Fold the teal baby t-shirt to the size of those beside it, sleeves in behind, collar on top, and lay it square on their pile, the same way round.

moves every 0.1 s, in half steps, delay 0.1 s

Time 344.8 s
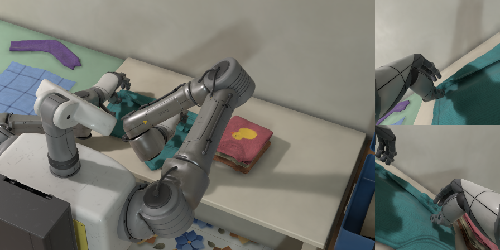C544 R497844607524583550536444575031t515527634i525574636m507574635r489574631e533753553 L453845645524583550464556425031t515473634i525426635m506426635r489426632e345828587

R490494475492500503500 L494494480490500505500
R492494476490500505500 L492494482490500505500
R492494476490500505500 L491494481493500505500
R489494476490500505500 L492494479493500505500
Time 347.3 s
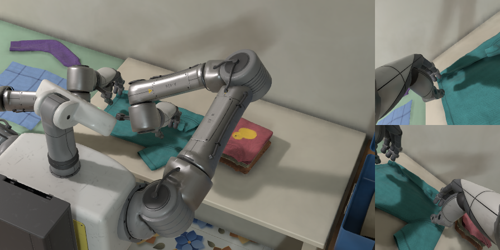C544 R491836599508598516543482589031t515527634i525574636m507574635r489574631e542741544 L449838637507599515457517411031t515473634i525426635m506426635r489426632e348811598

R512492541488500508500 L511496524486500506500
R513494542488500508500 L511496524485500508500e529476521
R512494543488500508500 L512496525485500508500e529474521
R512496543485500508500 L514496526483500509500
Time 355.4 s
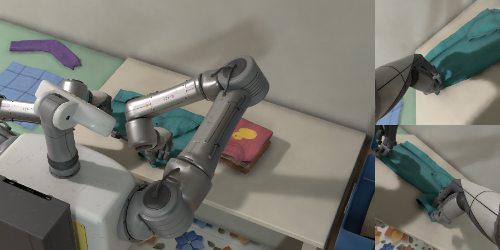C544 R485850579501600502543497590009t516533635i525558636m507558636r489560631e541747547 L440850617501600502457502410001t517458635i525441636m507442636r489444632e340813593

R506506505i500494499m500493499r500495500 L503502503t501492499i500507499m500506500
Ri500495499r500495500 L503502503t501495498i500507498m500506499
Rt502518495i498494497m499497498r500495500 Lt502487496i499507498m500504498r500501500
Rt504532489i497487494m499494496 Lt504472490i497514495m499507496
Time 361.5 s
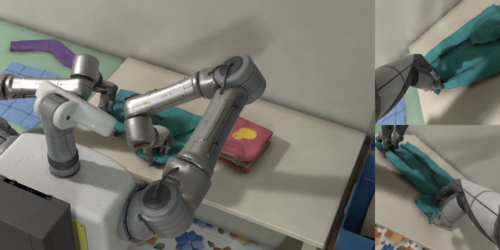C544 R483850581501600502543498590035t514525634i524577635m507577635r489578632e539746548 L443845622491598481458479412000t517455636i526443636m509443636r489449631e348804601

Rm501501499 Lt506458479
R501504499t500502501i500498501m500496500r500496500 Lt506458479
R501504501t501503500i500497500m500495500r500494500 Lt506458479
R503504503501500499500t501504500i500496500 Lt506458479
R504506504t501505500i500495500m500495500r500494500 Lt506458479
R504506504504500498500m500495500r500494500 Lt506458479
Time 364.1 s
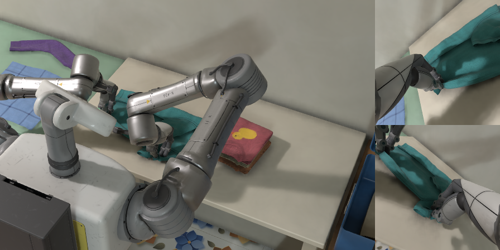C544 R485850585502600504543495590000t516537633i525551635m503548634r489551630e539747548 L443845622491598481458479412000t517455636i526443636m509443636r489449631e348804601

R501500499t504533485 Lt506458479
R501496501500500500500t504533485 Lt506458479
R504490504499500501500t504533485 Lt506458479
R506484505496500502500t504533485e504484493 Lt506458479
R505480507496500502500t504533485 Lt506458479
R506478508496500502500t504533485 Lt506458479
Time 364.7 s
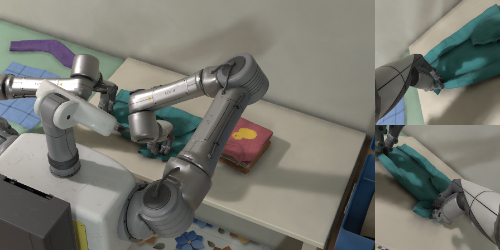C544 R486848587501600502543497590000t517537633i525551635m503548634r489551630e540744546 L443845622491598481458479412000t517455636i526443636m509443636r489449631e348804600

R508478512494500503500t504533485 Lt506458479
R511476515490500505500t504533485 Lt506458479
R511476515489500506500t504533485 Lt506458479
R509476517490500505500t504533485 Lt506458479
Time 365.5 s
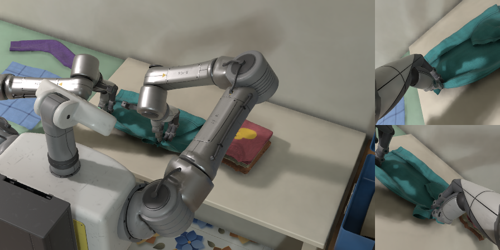C544 R490839594495599489543512589000t517538633i525551635m503548634r489551631e546740541 L443845622491598481458479412000t517455636i526443636m509443636r489449631e348804600

R511484518492500506500t504533485 Lt506458479
R509486517493500505500t504533485 Lt506458479
R509488514494500503500t504533485 Lt506458479
R506490511494500503500t504533485 Lt506458479
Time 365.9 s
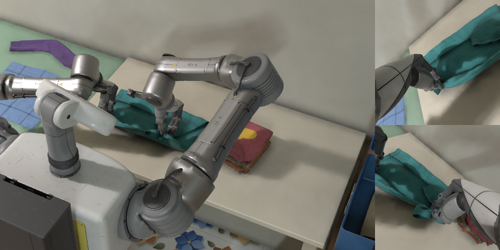C544 R491836598492598483543519589000t517538633i525552635m503548634r489551631e548740540 L443845622491598481458479412000t517455636i526443636m509443636r489449631e348804600

R505492507t504533485 Lt506458479
Rt504533485 Lt506458479
Rt504533485 Lt506458479
Rt504533484 Lt506458479
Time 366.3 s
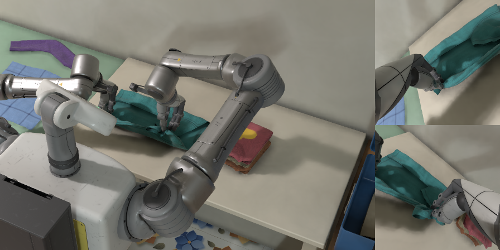C544 R492835599491598482542521588000t517538633i525552635m503548634r489551631e549741539 L443845622491598481458479412000t517455636i526443636m509443636r489449631e348804600

Rt504533484 Lt506458479
R503500500499500501500t504533484 Lt506458479
R504500504t504533484 L501498501497500500500t506458479
R506502508496500502500t504533485 L503498503494500503500t506458479
R506502508493500502500t504533485 L503498503493500505500t506458479
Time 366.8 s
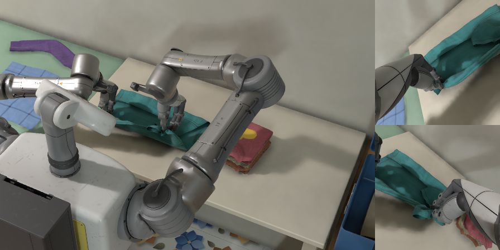C544 R492836600490597480542522588000t517538633i525552635m503548634r489551631e549742540 L443845623490597479458477412000t517455636i526443636m509443636r489449631e349804601

R508504512492500503500t504533484 L504498504493500505500t506458479
R509506514492500506500t504533484 L504498504492500503500t506458479
R511506515492500506500t504533484 L505498507490500505500t506458479
R511506515492500506500t504533484 L505498507489500506500t506458479
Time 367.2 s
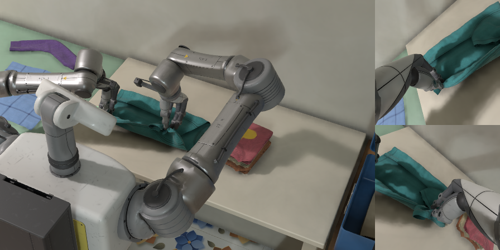C544 R494837603487595473541530586000t517538633i525552635m503548634r489551631e550746541 L443845624487595472459469414000t517455636i526443636m509443636r489449631e351803602

R509508517490500505500t504533484 L505498507489500506500t506458479
R509510517489500506500t504533484 L506500505490500505500t506458479
R509510517489500506500t504533484 L505500507489500506500t506458479m497514493
R511512515489500506500t504533484 L505500507489500506500t506458479
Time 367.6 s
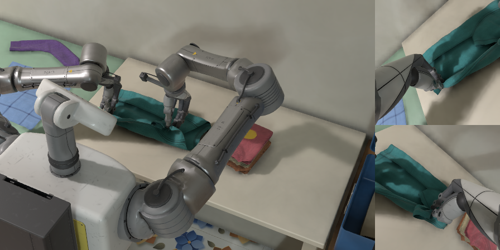C544 R496839607483592465540539583000t517538633i525552635m503548634r489551631e550751542 L444846626483592464460460417000t517455636i526443636m508443636r489449631e355802604

R511512515489500506500t504533484 L505500507489500506500t506458479
R509514514489500506500t504533484 L506504505489500506500t506458479
R509514514490500505500t504533484 L506504505490500505500t506458479
R508514512490500505500t504533484 L504504504490500505500t506458479
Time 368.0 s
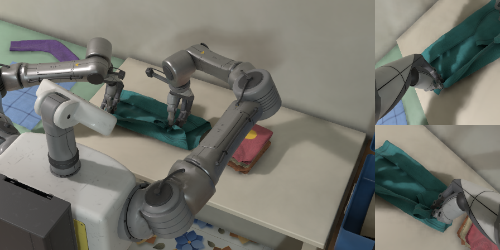C544 R497842610480589458538546580000t517538633i525552635m503548634r489551631e549757545 L445846627480588458462453420000t517455636i526443636m508443636r489449631e359801606

R507512510490500505500t504533484 L504504504490500505500t506458479
R507512507492500503500t504533484 L503504503492500503500t506459479
R506510505494500503500t504533484 L503502503494500503500t506459479
R504508504494500503500t504533484 L501502501494500503500t506459479
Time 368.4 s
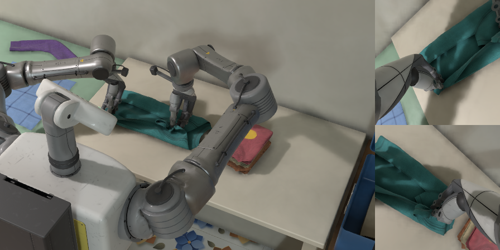C544 R499845612477585452537553577000t517538633i525552635m503548634r489551631e548762547 L445848628477585452463447424000t517455636i526443636m508443636r489449631e362801607

R503506503t504533484 L501500501t506459479
Rt504533484 Lt506459479
Rt504533484 Lt506459479
Rt504533484 Lt506459479
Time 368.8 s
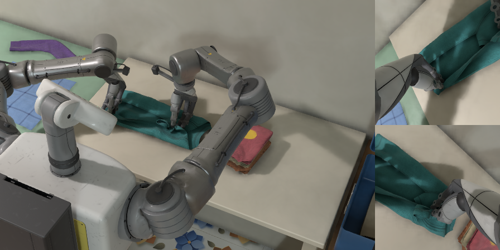C544 R499846613477584451536554576000t517538633i525552635m503548634r489551631e547763547 L445848628477584451464446424000t517455636i526443636m508443636r489449631e363801607

Rt504533484 Lt506459479
R501498499t504533484 L501498499t506459479
R503498500t504533484 L503498503t506459479
R503498500t504533484 L505498507t506459479
R503498503t504533484 L507498510t506459479
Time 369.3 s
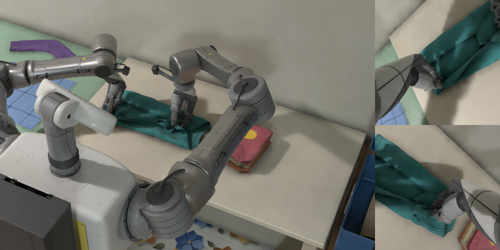C544 R499846613477584451536554576000t517538633i525552635m503548634r489551631e547763547 L446848629477584451464446424000t517455636i526443636m508443636r489449631e363801607

R503498503t504533484 L507498510t506459479
R503498503t504533484 L506498508t506459479
Rt504533484 Lt506459479
Rt504533484 Lt506459479
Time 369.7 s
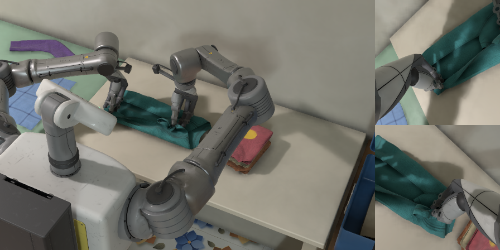C544 R499846614477584451536554576000t517538633i525552635m503548634r489551631e547764547 L447848631477584451464446424000t517455636i526443636m508443636r489449631e365801608

Rt504533484 Lt506459479
Rt504533484 L501498499t506459479
Rt504533484 Lt506459479
R501496496t503529487i495484492m502494496r500503501 L501496499t505464482i495520491m498511494r500498501
R498494493503500500500t500512495i499502500m503507500r500508501 L500494497504500498500t501486493i498504498m499498498r500487501
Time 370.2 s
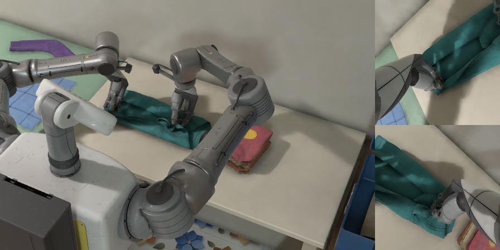C544 R499846614477584451536554576000t517538633i525552635m503548634r489551631e547763547 L447848631477584451464446424000t517455636i526443636m508443636r489449631e365801608

R497492492506500497500t498492500i501517502m503524502r500519502 L500492497508500497500t497512498i500485499m499489498r500477501
R495492493510500495500t497484501i500524500m501524502r500524500e499484499 L500492497510500495500t496523499i500479499m499483499r500473501
R495494493513500495500t496479502i500524499m501518500e500482497 L498492496510500495500t496526499i499478498m499484500r500485499
R497496494514502494500t498488501i499514498m501511499r500511499e499484499 L498494496513500495500t498515500i499488500m500488501r500494499
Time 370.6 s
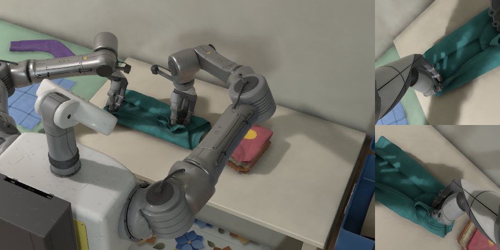C544 R499845613479588457538548579032t515526634i525575636m506573636r488575631e547760546 L447847631479588456462452421032t515474634i525424635m506427635r489421632e363801607

R497496494515502492500t499497501i500504500 L498494496515500492500t499504500i500497500r500499499
R494496495515500492500t500501500 L500494494517500491500
R493494493517500491500 L498494493517500491500t500499500
R493496493518500492500 L498494493518500492500i500501500
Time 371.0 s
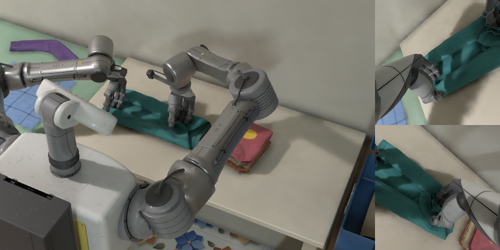C544 R498844613484593467541537584040t514523634i525579636m507579635r488579631e547755545 L447846631484593467460463416041t514478634i525421635m506421635r489421631e358802605

R490498493519500491500 L497496494519500491500
R490500493521500489500 L497498494519500491500
R490500493522500491500 L498498493521500489500
R490500493522500491500 L498500493524500489500
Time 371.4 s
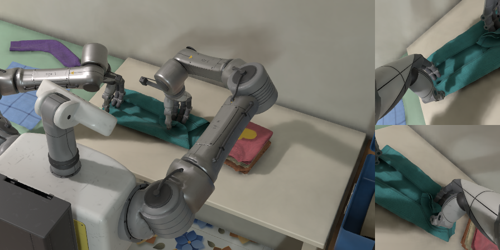C544 R496845613490597479543523588039t514523634i525579636m507579635r488579631e545749545 L447846631490597479458476412040t514477634i525421635m506421635r489421631e353805603

R491500492522500488500 L498500493524500489500
R493500493522500488500 L497500492522500491500
R497500492521500489500 L497498492519500491500
R498500490519500491500 L497498492519500491500e481512485
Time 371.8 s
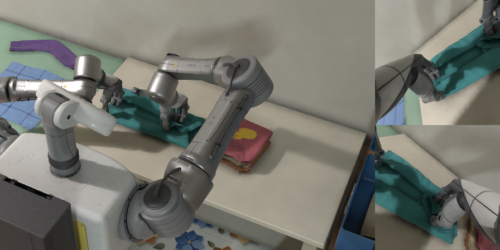C544 R494845612498600497544503590039t514523634i525579636m507579635r488579631e542745546 L446846631498600497457496410040t514477634i525422635m506421635r489421631e348808599

R498500490519500491500 L498498490521500489500
R497500492521500489500 L498498490521500489500
R497500492521500489500 L497498492521500489500
R497500492521500489500 L497500492521500492500
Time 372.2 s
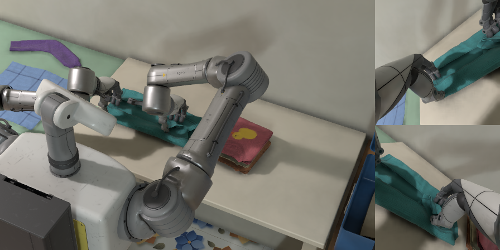C544 R494845612504599510543489589039t514523634i525579636m507579635r488579631e538744547 L446846630505599510457511410040t514477634i525422635m506421635r489421631e343812595

R498498493517500491500e481500509 L498500493517500494500
R500498494
hold
hold
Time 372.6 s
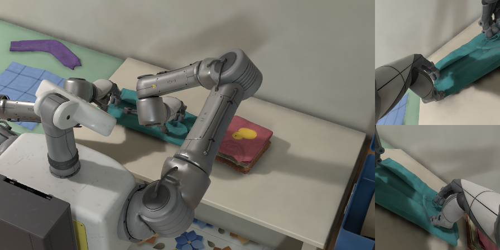C544 R494845611509598519542479588039t514523634i525579636m507579635r488579631e536743548 L446846630509598519457521412040t514477634i525422635m506421635r489421631e342815593

hold
R503498500 L501492499500502500500
R506498503 L500486500500504500500
R509498505 L500482500499504501500
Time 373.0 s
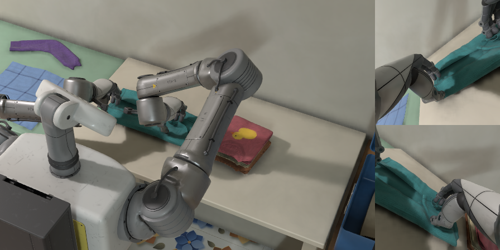C544 R495845612509598519542479588039t514523634i525579636m507579635r488579631e536743548 L446845630509598518456521413040t514477634i525422635m506421635r489421631e342814594

R510500507 L500482500497506500500
R509500508 L501480501497506500500
R509498508 L500480503499508501500
R510498509 L500480503497510503500
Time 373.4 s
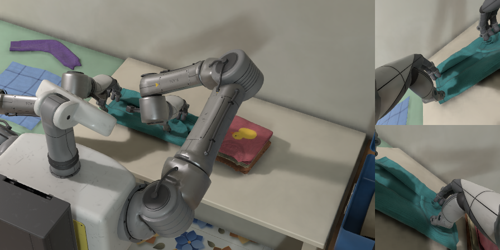C544 R497845614509598518542479588039t514523634i525579636m507579635r488579631e537744548 L446841631509598516451519415040t514477634i525422635m506421635r489421631e341810594

R512498511 L500480503497512503500
R513498512 L500482506497514503500
R512498514 L499484507499518501500
R512498514 L499486507499520501500
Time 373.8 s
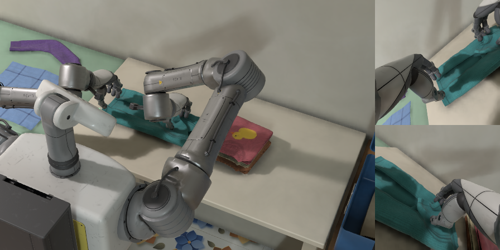C544 R499846617509598518542479588039t514523634i525579636m507579635r488579631e538744548 L445838632509599513441516420040t514477634i525422635m507421635r489421631e338805595

R513498515 L498486509497522503500
R513498518 L499484510497524503500e489460503
R513498518 L499484510497524503500
R512496519 L498484511497524503500
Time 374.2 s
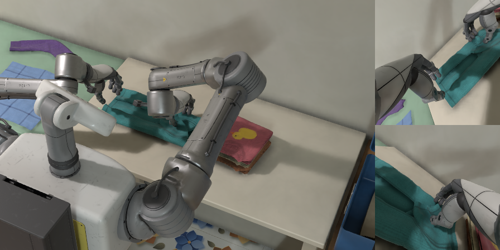C544 R501846621509598518543480588039t514523634i525579636m507579635r488579631e539745548 L445836634508599510430513430040t514477634i525422635m507421635r489421631e336797595

R514498521 L499486513497524503500
R514498521 L499488513497524503500
R515498522 L499490513497526503500
R514498521 L499490513497526503500
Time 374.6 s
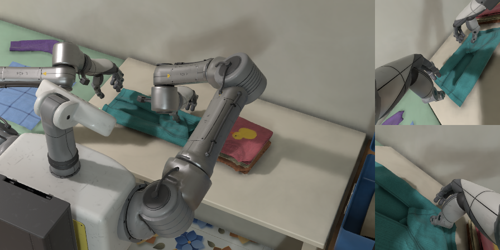C544 R504845626509598518542479588039t514523634i525579636m507579635r488579631e539746548 L445834637507600507418510443040t514477634i525422635m507421635r489421631e335791596

R514498521 L499490516497526503500
R512498519 L499490516497526503500
R511498518 L501492514497528503500
R511494518501498501500 L499496513497528503500
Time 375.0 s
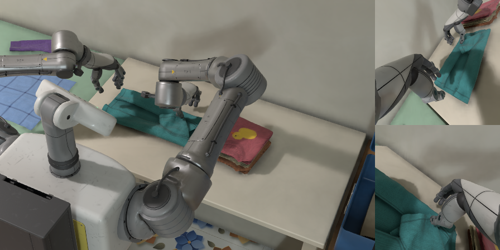C544 R507846631509598518542480588039t514523634i525579636m507579635r488579631e539748548 L444832641506600503407506463040t514477634i525422635m507421635r489421631e336785597

R509488517501496501500 L501496514497526503500
R509480517500496500500 L502496513500526503500
R508476515499496501500 L502496513500528503500
R505472513499496501500 L499498513500528503500
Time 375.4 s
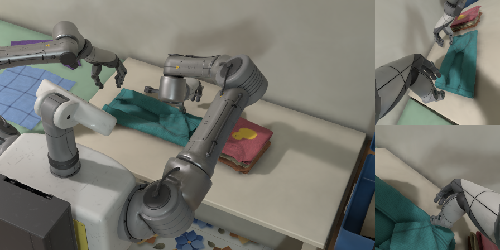C544 R508842635508598518540481590039t514523634i525579636m507579635r488579631e540747548 L444832644504600501402504482040t514477634i525422635m507421635r489421631e339784600

R505470507499494501500 L501498514500526503500
R501472501500494500500 L502498513501526501500
R500476500500494500500 L503496511501526501500
R499476499500494500500e500490497 L500498511500524503500
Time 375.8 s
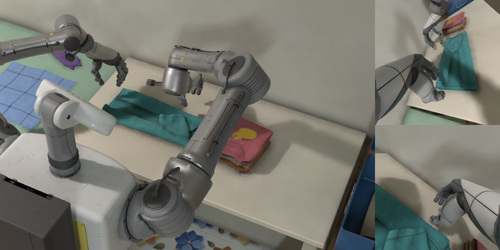C544 R508837636507598518536481591039t514523634i525579636m507579635r488579631e541744546 L444832647504600500400504498040t514477634i525422635m507421635r489421631e343784602

R498476496e500486494 L500500511500524503500
R498478496499496501500e501490496 L502500513500524503500
R497478494499494501500 L503500511500522503500
R497478494500494500500 L503500511501520501500
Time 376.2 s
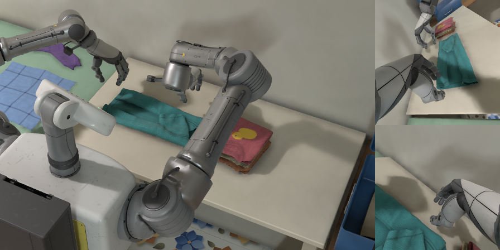C544 R508832636506598517533482593039t514523634i525579636m507579635r488579631e541741544 L445833651502600500402502517040t514477634i525422635m507421635r489421631e349785605

R497480492500494500500 L502502510501520501500
R495480490 L502500510500520503500
R495480490499496501500 L503500508500518503500
R495482490499496501500 L502502507501516501500
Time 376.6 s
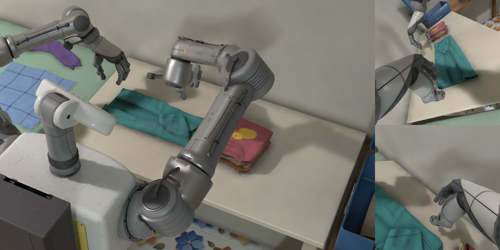C544 R507828635505598517530482594039t514523634i525579636m507579635r488579631e542738543 L445834653501600500405501531040t514477634i525422635m507421635r489421631e355787607

R495484490500496500500 L502502507500516500500
R494484489500496500500 L502502507499514501500
R497486489 L502502504500512503500
R497488489500498500500 L503500503501512501500
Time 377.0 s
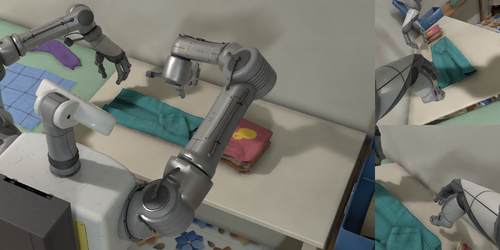C544 R506826633505598517528482594039t514523634i525579636m507579635r488579631e543736541 L445835655500600499408501540040t514477634i525422635m507421635r489421631e359787609

R497488492500498500500 L503498503501510501500
R498492493
hold
hold
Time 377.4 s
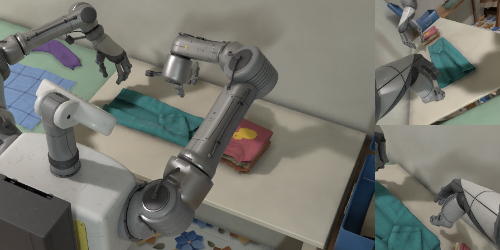C544 R505825632505598517527482595039t514523634i525579636m507579635r488579631e544735540 L445835655500600500410500543040t514477634i525422635m507421635r489421631e361788609

L500498497
hold
R496500496500500503500
R488504492498502509500 L500498497
R474508487496504516500e497508506
R461512483494506524500e497510506
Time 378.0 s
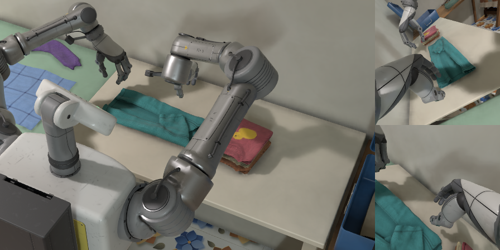C544 R503826631501599516528485595039t514523634i525579636m507579635r488579631e544736541 L445835655500600500410500543040t514477634i525422635m507421635r489421631e361788609

R445512477490508534500e500512506
R434512472488512543500e505518507
R419508469485516552500e505520507
R408504467483520560500e506526508
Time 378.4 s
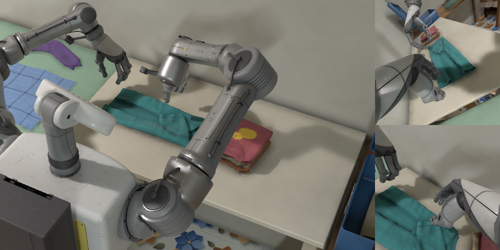C544 R487829626472596508539503592039t514523634i525579636m507579635r488579631e544738542 L445835655500600500410500543040t514477634i525422635m507421635r489421631e361788609

R401494469479524567500e509532508
R396482472478528575500e509532508
R394466476475534580500e509534508
R396452483471540585500e509534508
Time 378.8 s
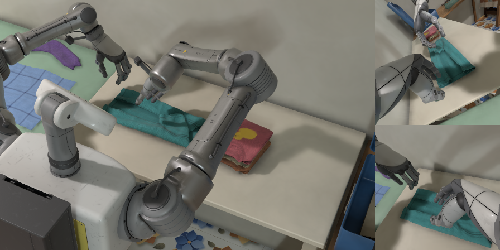C544 R467826621435575505545534582039t514523634i525579636m507579635r488579631e544742543 L445835655500600500410500543040t514477634i525422635m507421635r489421631e361788609

R404438495464546589500e512542508
R420428510461550592500e510546509
R439422525459556595500e514550508
R462420541456562595500e516550506
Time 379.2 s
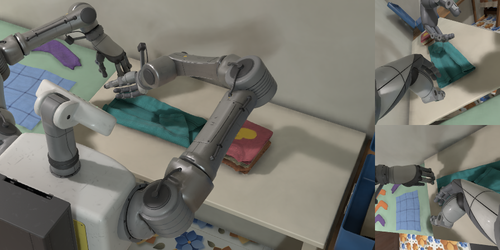C544 R447811622406526520533578553039t514523634i525579636m507579635r488579631e546747544 L445835655500600500410500543040t514477634i525422635m507421635r489421631e361788609

R487426553450568595500e513552507
R511436565446570594500e514552505
R533450571442572593500
R553466573441574590500
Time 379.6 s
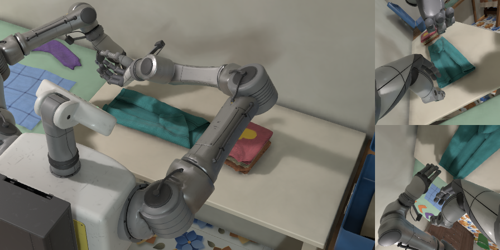C544 R447794639431480569479598508039t514523634i525579636m507579635r488579631e547755545 L445835655500600500410500543040t514477634i525422635m507421635r489421631e361788609

R565482568440574586500e506544505
R572498561440572583500e507546504
R574514547438570579500e506538503
R571526533437566575500e503530503
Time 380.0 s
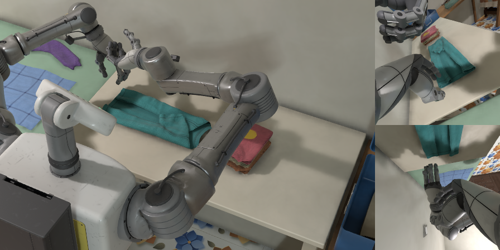C544 R461793652479488597433574494039t514523634i525579636m507579635r488579631e549762546 L445835655500600500410500543040t514477634i525422635m507421635r489421631e361788609

R562538516435562571500e499526504
R550548499435558565500e500524503 Le507498501
R538556483434554559500e500522503
R524558468434550554500e500522503
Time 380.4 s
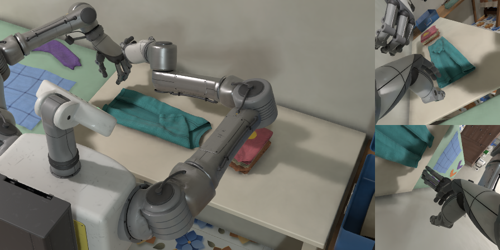C544 R474804655517534592405532505039t514523634i525579636m507579635r488579631e550766546 L445835655500600500410500543040t514477634i525422635m507421635r489421631e361787609

R511560456434544548500e496516504
R501554446437538542500e497514503
R490550440439532539500e497514503
R485542434443528535500e497510503
